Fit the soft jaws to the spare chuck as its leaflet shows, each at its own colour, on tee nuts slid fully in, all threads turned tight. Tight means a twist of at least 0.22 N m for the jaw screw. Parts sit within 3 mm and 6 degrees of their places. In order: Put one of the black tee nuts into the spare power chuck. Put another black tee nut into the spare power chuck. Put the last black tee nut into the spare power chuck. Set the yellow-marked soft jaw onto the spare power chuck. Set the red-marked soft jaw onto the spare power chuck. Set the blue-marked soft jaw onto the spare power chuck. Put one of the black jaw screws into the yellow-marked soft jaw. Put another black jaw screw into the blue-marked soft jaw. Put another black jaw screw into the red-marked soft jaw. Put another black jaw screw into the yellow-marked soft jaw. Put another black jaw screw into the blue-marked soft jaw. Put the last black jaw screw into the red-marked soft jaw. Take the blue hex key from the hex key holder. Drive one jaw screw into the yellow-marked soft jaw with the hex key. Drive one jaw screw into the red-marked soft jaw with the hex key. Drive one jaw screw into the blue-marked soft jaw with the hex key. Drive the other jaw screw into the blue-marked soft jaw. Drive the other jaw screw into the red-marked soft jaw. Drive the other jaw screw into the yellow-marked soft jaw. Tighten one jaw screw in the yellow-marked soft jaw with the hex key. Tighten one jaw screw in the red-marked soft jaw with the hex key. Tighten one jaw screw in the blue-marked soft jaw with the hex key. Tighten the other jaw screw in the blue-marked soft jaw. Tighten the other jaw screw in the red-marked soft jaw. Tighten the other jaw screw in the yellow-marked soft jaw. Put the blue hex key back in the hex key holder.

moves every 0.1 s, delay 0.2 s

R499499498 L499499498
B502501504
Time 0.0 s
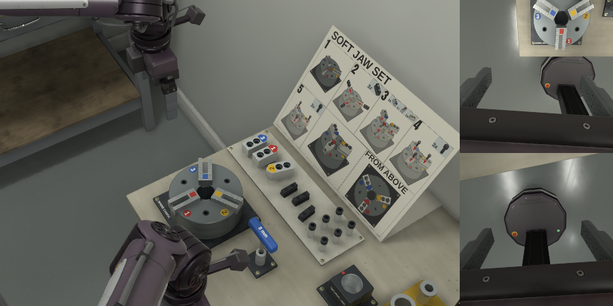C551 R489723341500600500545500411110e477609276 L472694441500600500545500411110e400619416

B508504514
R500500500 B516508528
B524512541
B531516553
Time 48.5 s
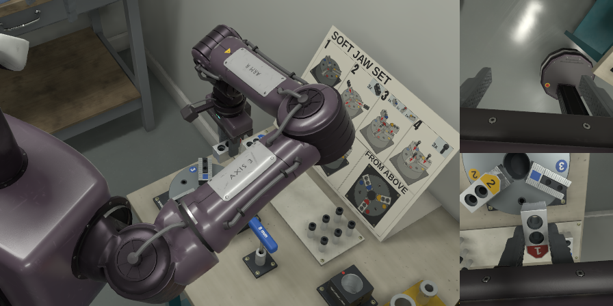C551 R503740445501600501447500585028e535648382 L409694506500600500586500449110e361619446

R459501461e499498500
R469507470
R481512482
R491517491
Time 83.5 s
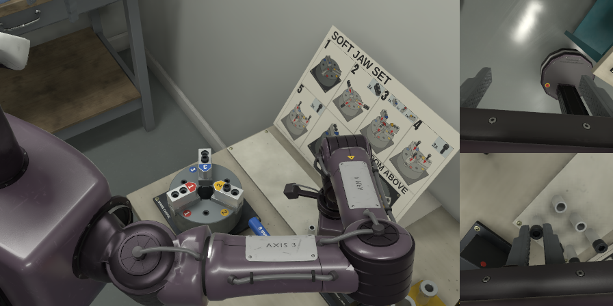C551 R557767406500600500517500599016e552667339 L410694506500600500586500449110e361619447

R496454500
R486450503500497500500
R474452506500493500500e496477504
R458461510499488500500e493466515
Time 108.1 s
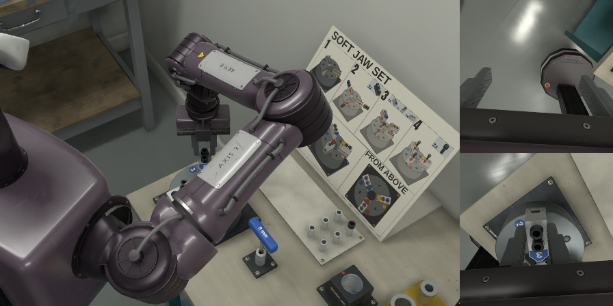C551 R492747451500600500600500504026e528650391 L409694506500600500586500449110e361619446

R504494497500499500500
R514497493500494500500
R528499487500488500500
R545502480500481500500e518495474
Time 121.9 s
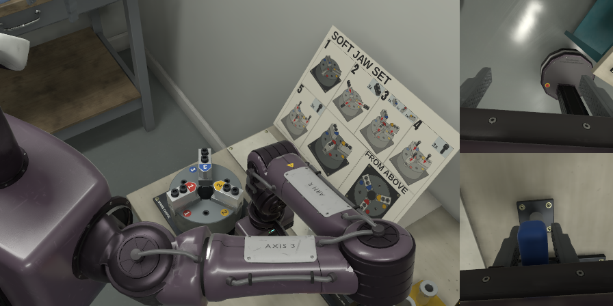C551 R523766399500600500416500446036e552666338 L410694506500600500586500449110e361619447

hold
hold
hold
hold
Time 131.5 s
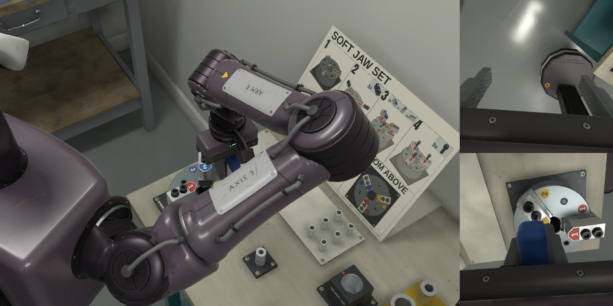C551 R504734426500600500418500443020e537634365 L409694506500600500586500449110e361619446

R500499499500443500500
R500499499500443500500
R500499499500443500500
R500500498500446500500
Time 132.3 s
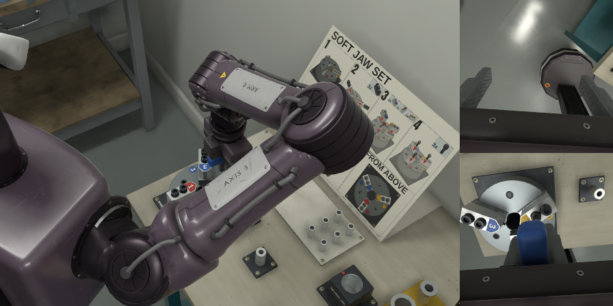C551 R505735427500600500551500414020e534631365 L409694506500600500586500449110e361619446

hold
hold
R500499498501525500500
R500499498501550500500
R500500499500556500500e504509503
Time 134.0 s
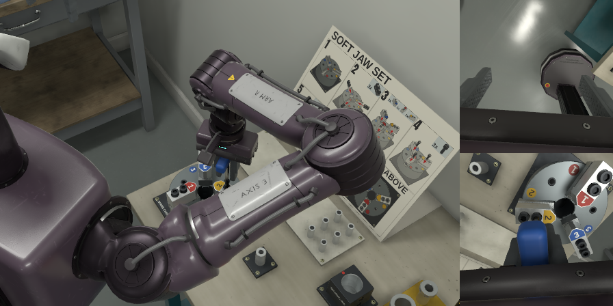C551 R504736426500600500411500546020e541644366 L409694506500600500586500449110e361619446

R500499499500557500500
R499500499500558500500e499499502
R500499499500557500500e498496501
R500499499500557500500
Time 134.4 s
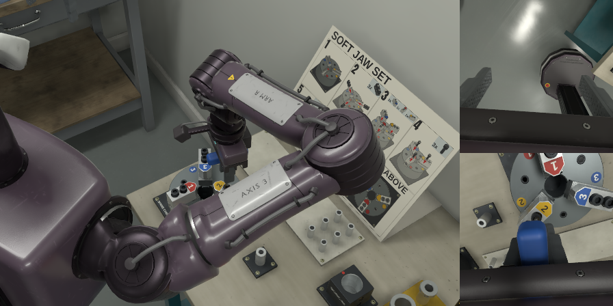C551 R504736427500600500478500598020e542644366 L409694506500600500586500449110e361619446

R499499499500557500500e500501502
R500499499500558500500e498496501
R500499499500557500500
R500499499501557500500e500501501
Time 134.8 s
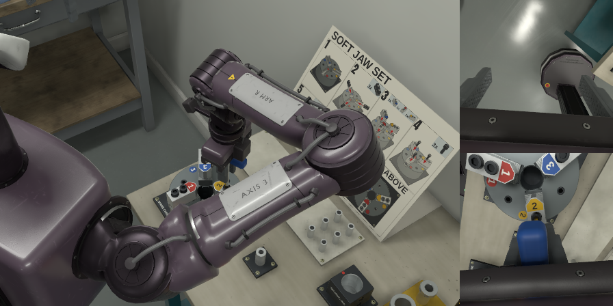C551 R504736427500600500562500579020e541644366 L409694506500600500586500449110e361619446

R500499499501554500500e498495500
R500496498500532500500
R499494498500504500500
R499495499500475500500
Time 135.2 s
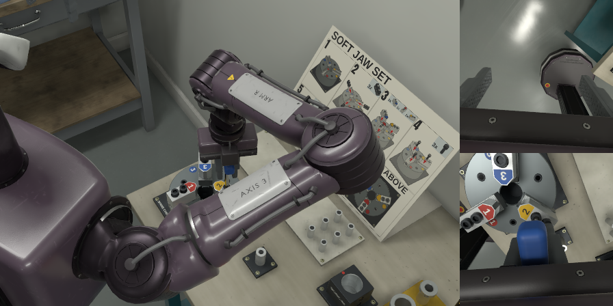C551 R505736427500600500600500504020e541643366 L409694506500600500586500449110e361619446

R500498499500454500500e495492501
R500499499500445500500
R500499498500443500500
R500499498500443500500
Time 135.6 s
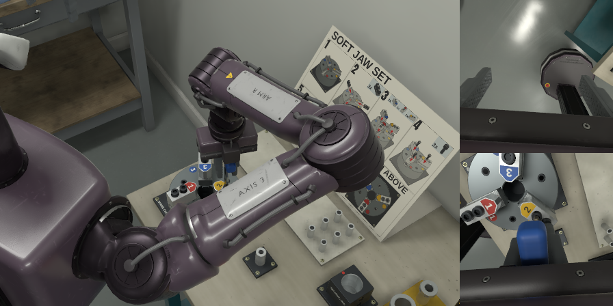C551 R504735427500600500594500533020e540641366 L409694506500600500586500449110e361619446

R500499498500443500500
R500499499500443500500
R500499499500444500500e494491502
R500499498500443500500
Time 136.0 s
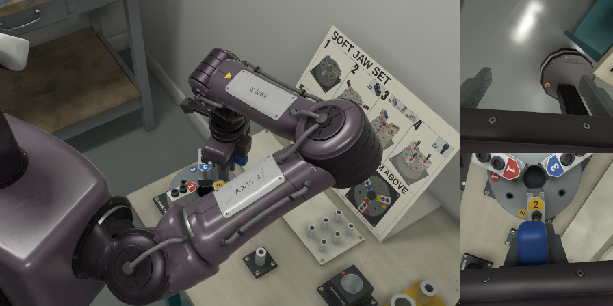C551 R504734427500600500534500594020e539638365 L409694506500600500586500449110e361619446

R500499498501443500500
R499500498501443500500e499499501
R500499499500443500500
R501499499500443500500e499500503
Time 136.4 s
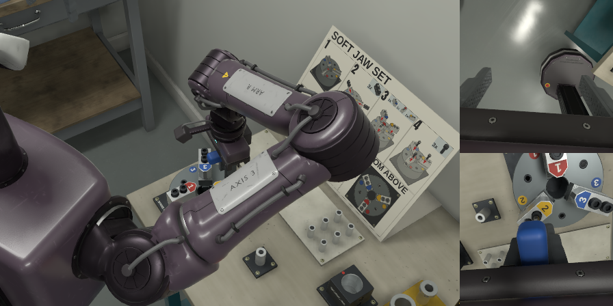C551 R504734426500600500450500587020e537635365 L409694506500600500586500449110e361619446

R500499499501443500500e501503501
R500499498500443500500
R500499498500443500500e499500502
R500499499500443500500
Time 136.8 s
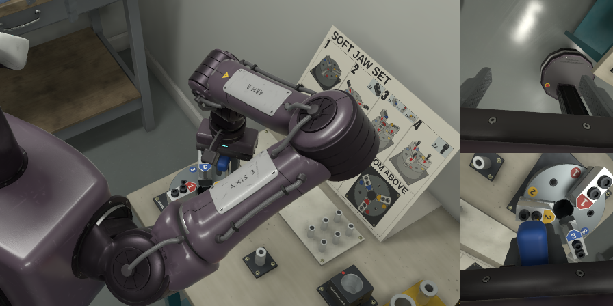C551 R504734427500600500401500517020e537635365 L409694506500600500586500449110e361619447

R500500499500443500500e498499502
R500499499500443500500
R500499499500443500500e502503502
R500499499500443500500e504505502
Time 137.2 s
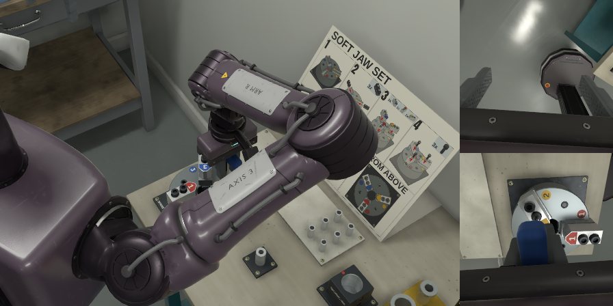C551 R505734426500600500424500435020e536634365 L409694506500600500586500449110e361619446

R500500499500443500500
R500499499500442500500
R500499499500447500500
R500502498500468500500
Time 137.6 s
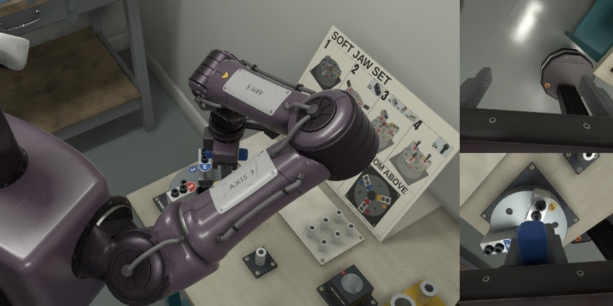C551 R505735427500600500502500400020e536634365 L409694506500600500586500449110e361619446

R500504498500489500500
R500504498500498500500
R500501499
hold
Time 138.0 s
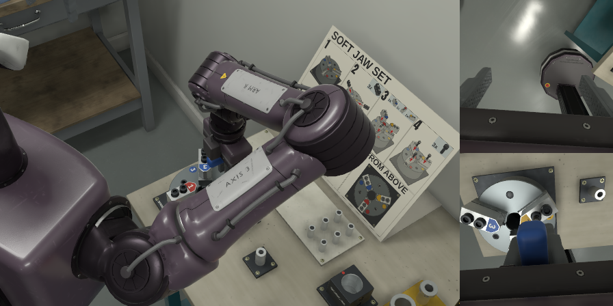C551 R505736426500600500551500414020e535633366 L409694506500600500586500449110e361619446

hold
R500499499500524500500
R500499499500549500500e504507502
R500500498501557500500
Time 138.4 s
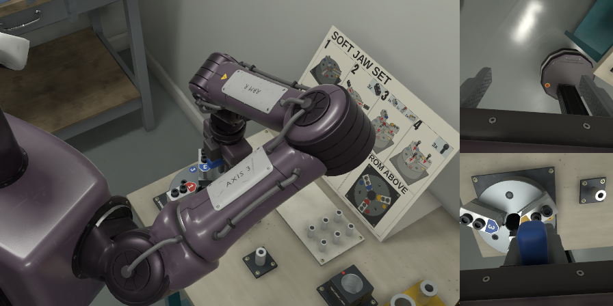C551 R505736427500600500547500412020e535633366 L409694506500600500586500449110e361619446

R500500498501557500500
R500500498500557500500
R500500499500557500500e504508503
R500500499500558500500
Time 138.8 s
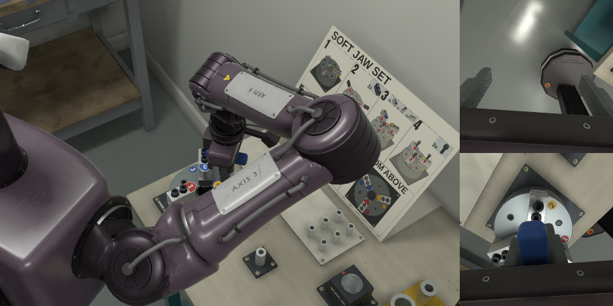C551 R505736426500600500463500407020e538637366 L409694506500600500586500449110e361619446

R499499499500558500500
R499499498500557500500e503508502
R500500498501557500500
R499500499501557500500
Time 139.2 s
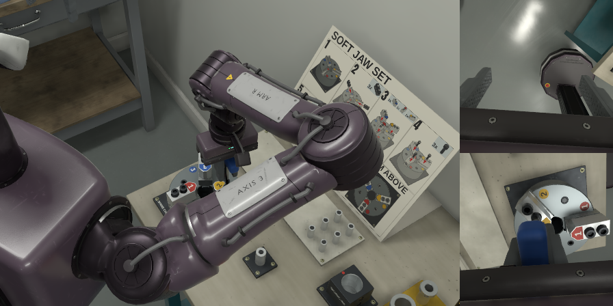C551 R504736427500600500405500470020e540641366 L409694506500600500586500449110e361619446

R499499499500557500500e503507503
R499499499500558500500e498498503
R500500499500558500500e498496502
R500499499500557500500
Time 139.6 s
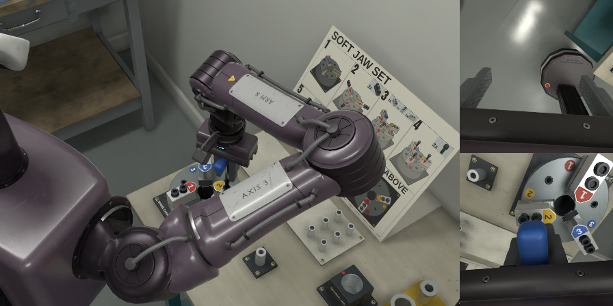C551 R504736426500600500416500555020e542644366 L409694506500600500586500449110e361619446

R500499499500557500500e499501503
R500500499500557500500e497497502
R499499499500557500500
R499499499500558500500e502504502
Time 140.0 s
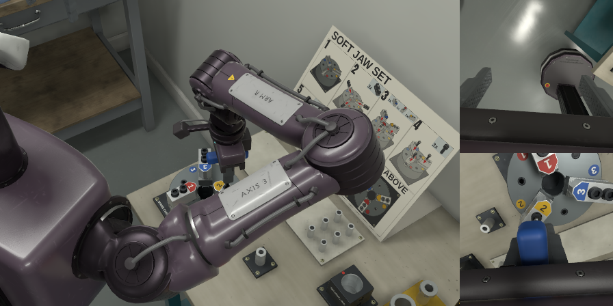C551 R504736427500600500489500599020e541644366 L409694506500600500586500449110e361619447

R500500499500557500500e498496502
R500500499500557500500
R500499499501557500500e501504501
R500499499501558500500e498497501
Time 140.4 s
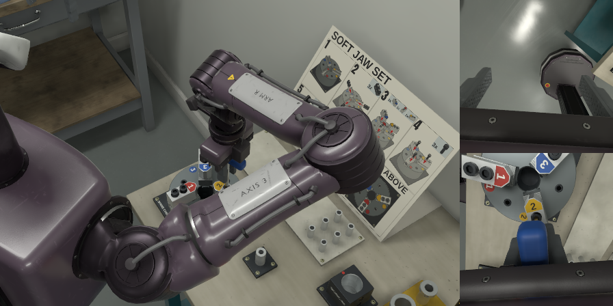C551 R504736427500600500570500571020e541643367 L409694506500600500586500449110e361619446

R500499499500554501500e498497501
R500496499500531501500
R500494499500504500500
R499495498501476500500
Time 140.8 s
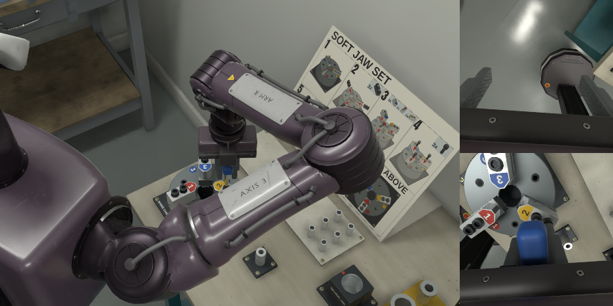C551 R505736427500600500600500499020e541643366 L409694506500600500586500449110e361619446

R499497498500454500500e496493501
R500499498500444499500
R500499499500443499500
R500499499500443500500
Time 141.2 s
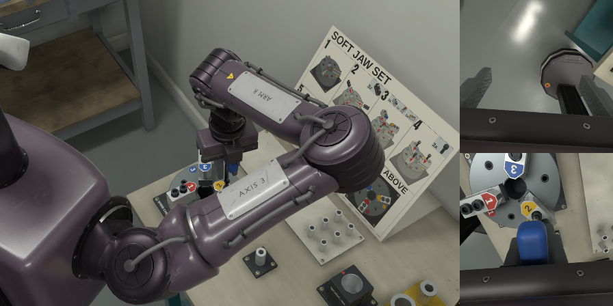C551 R504735427500600500590500543020e541642366 L409694506500600500586500449110e361619446

R500499499500443500500
R500500498500444500500e495492501
R499499498500444500500
R500499498500443500500
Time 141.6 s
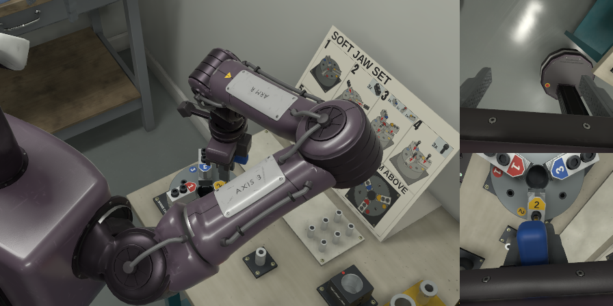C551 R504735427500600500524500597020e539639366 L409694506500600500586500449110e361619446

R500499499500443500500e494491501
R500499499501443500500
R500499498501442500500e500500501
R500499498500443500500
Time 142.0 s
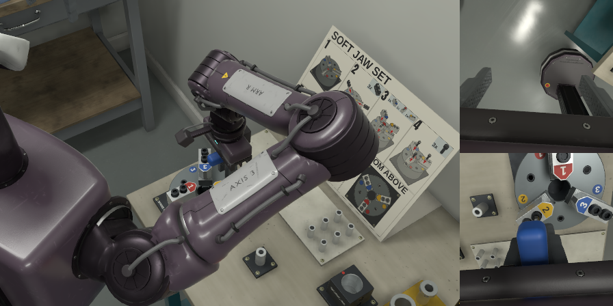C551 R504735427500600500441500581020e537635365 L409694506500600500586500449110e361619446

R501500499500443500500e501503503
R500499499500443500500
R500499499500443500500
R500499499500443500500e500502502
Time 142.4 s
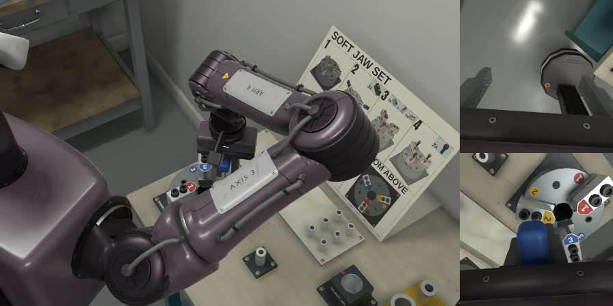C551 R505735426500600500400500506020e537635365 L409694506500600500586500449110e361619447

R500499499500443500500
R500499498500443500500e499500502
R500499499500443500500
R500500499500443500500e502504502
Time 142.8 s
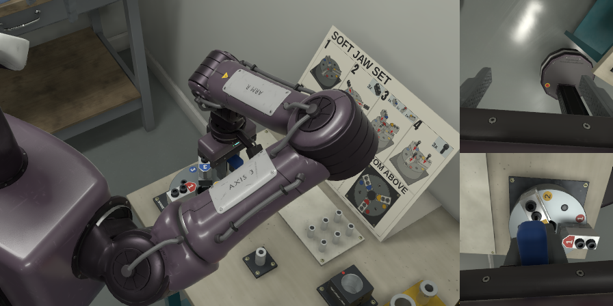C551 R505735427500600500432500427020e536635365 L409694506500600500586500449110e361619446

R500499499500443500500
R500499499500443500500
R500499499500447500500
R500503498500467500500
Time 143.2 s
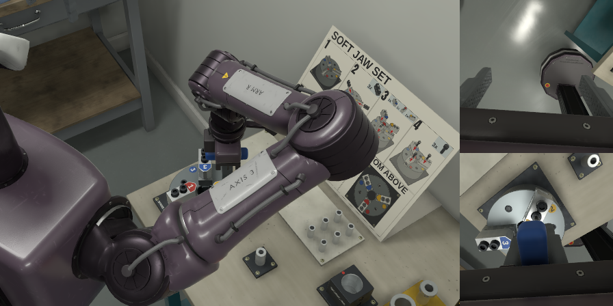C551 R505735427500600500513500401020e537635365 L409694506500600500586500449110e361619446

R500505498
hold
R500500499500500500500
hold
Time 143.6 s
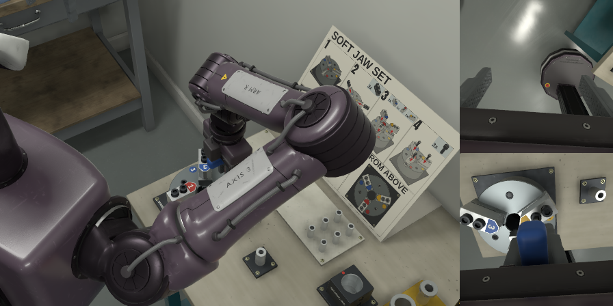C551 R505736427500600500551500414020e535633366 L409694506500600500586500449110e361619446

hold
R500500498500524500500
R500500498500549500500
R500500499500557500500e505509502
R500500499501557500500
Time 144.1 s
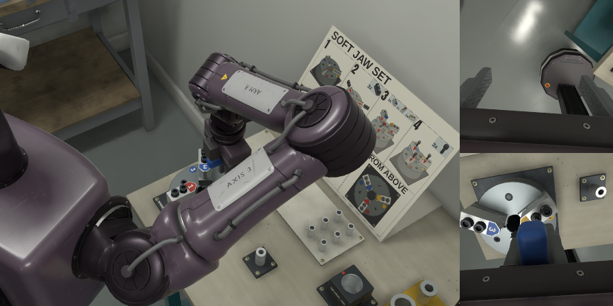C551 R505736427500600500538500407020e536634366 L409694506500600500586500449110e361619446

R500500498501557500500
R500500498500557500500
R500500499500558500500e504507503
R499500499500558500500
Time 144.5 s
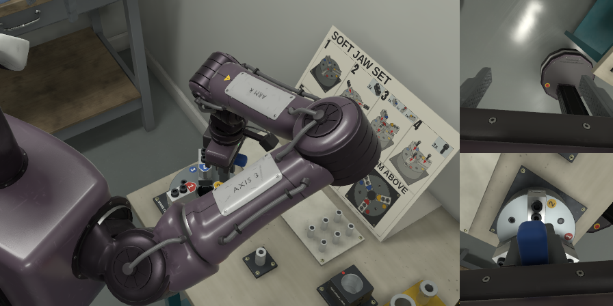C551 R505736426500600500453500412020e539639366 L409694506500600500586500449110e361619446

R499499499500557500500
R500499498501557500500e503508501
R500499499501557500500
R499499499500557500500e501505503
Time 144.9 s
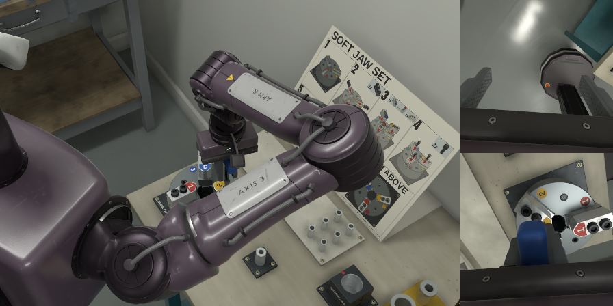C551 R504736426500600500402500481020e541643366 L409694506500600500586500449110e361619447

R499499499500558500500e497497503
R499499499500557500500
R499499499500557500500e501503502
R500499499500558500500e498497502
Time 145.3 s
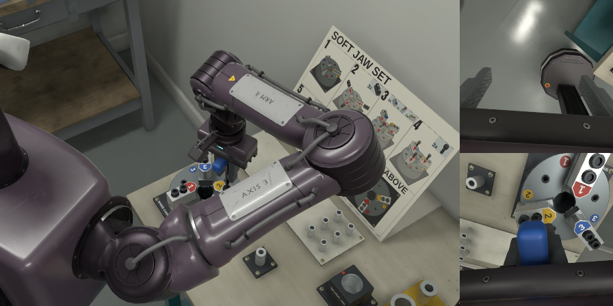C551 R504737426500600500423500564020e541644366 L409694506500600500586500449110e361619446

R500499499500558500500e498498502
R499499499500557500500
R500499499500557500500e500500502
R500500499500557500500e498496502
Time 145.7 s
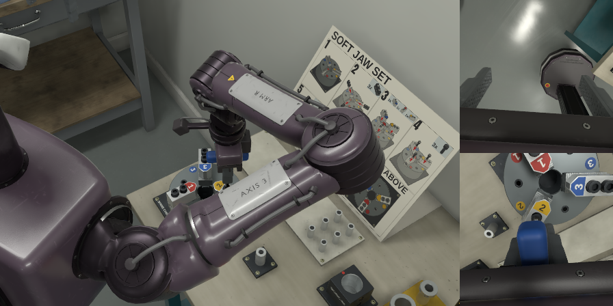C551 R504737427500600500501500600020e541644366 L409694506500600500586500449110e361619446

R499500499501557500500
R500499499501558500500
R500499499500558501500
R500499499500553501500
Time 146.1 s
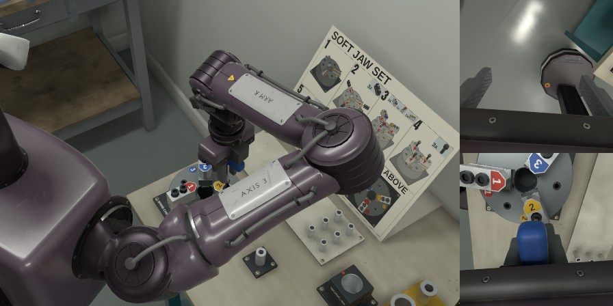C551 R504737427501600500577499563020e542645367 L409694506500600500586500449110e361619446

R500496498500531500500
R500493498500505500500
R499492499500477500500e497492500
R499493499500455500500e496490500
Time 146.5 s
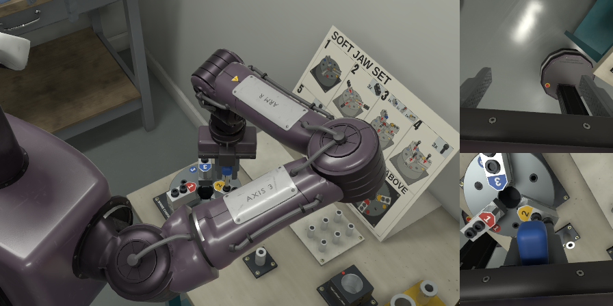C551 R505736427500600500600500497020e543649367 L410694506500600500586500449110e361619446

R499493499500447500500e496491500
R497494498500446500500e496491501
R495496498500445500500e495491503
R493499498500446500500e494492504
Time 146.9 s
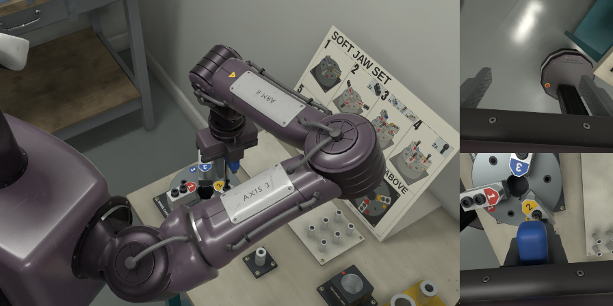C551 R504733427500600500586500551020e542645366 L409694506500600500586500449110e361619446

R490499498501446500500e494493504
R488499498501445500500e493492506
R487499498500445500500e492491508
R486499498500446500500e490491509
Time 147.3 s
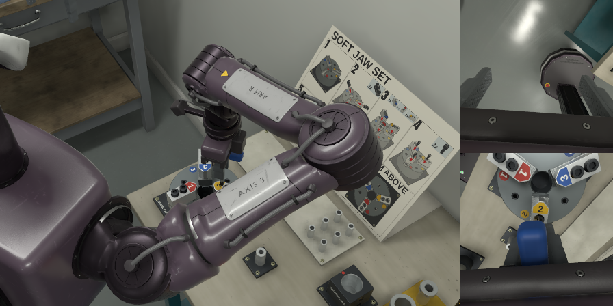C551 R501733426500600500520500598020e540641366 L409694506500600500586500449110e361619446

R486499498500446500500
R486499498501445500500
R485499498501445500500e490491507
R486499498500446500500e488489508
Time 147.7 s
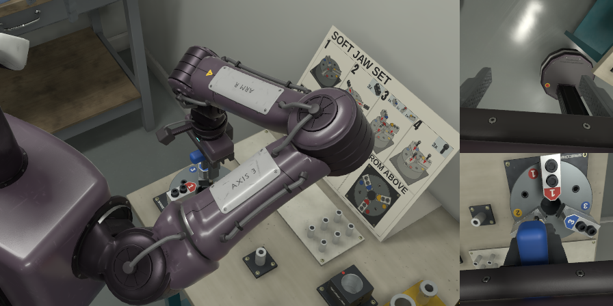C551 R495732426500600500440500580020e536637369 L409694506500600500586500449110e361619446

R486499498500446500500e489490507
R485499498500445500500e489491507
R486500498500445500500e488491507
R488499498500446500500e488491506
